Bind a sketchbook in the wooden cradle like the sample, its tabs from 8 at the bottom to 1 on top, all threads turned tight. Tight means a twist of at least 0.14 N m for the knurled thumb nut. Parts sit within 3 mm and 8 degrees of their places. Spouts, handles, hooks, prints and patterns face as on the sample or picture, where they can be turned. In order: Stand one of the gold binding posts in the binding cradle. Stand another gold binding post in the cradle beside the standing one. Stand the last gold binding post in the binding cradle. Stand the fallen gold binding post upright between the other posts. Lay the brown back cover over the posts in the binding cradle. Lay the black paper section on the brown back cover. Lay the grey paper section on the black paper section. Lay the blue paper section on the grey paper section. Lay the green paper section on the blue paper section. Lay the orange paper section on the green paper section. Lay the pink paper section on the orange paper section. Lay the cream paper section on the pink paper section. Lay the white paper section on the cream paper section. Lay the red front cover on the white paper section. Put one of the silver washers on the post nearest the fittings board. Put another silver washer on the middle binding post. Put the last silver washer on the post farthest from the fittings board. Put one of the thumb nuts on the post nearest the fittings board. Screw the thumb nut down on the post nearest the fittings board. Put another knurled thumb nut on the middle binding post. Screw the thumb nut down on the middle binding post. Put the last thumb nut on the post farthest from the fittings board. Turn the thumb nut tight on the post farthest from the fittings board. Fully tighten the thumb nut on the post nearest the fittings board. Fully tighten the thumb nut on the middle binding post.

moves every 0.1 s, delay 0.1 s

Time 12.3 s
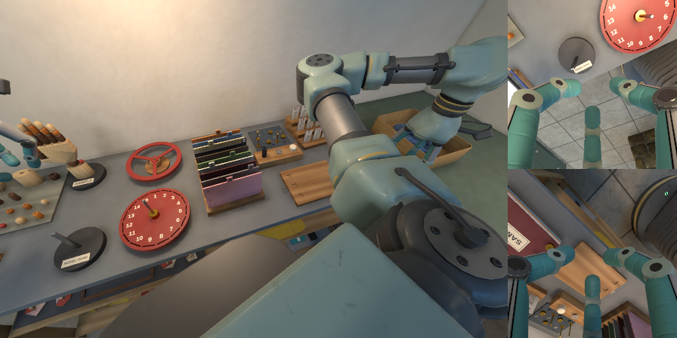C550 R601597341500600500417500445031t500473647i518511647m482511647e534550356 L380571314500600500594500534031t500527647i519489647m481489647e380508243 E466549

Rt500504500i499499500m501499500 L442483485500506501500t500496500i499501500m501501500
Rt500506498i493496497m507496497 L442483485500506501500t500497501i501499501m499499501e497508503
Rt500512496i488493493m512493493 L443483485500506501500t500498502e498511509
Rt500501500i501500500m499500500 L446485485500505500500t500495498i494503497m506503497e498515514
Rt500497502i507504503m493504503 L451486487500504500500t500499500i501499500m499499500e503515519
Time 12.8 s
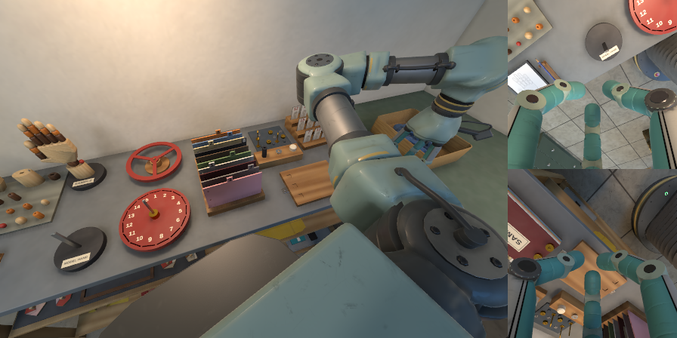C550 R601597341500600500417500445004t500486644i507504642m493504642e534550356 L353563308500600500597500526022t500520647i516491646m484491646e377511242 E466549

L462489489500504500500
L474492492
L486495495
L494497497
hold
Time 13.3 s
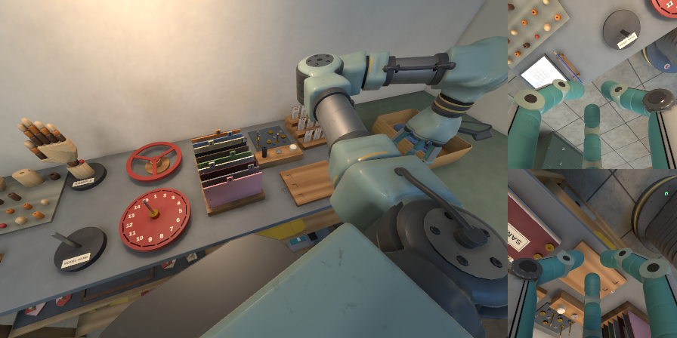C550 R601597341500600500417500445021t500481646i516509646m484509646e534550356 L340560305501600500598499522022t500519647i516490646m484490646e379514247 E466549

hold
hold
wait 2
R500498498 L502499496
R500497498
hold
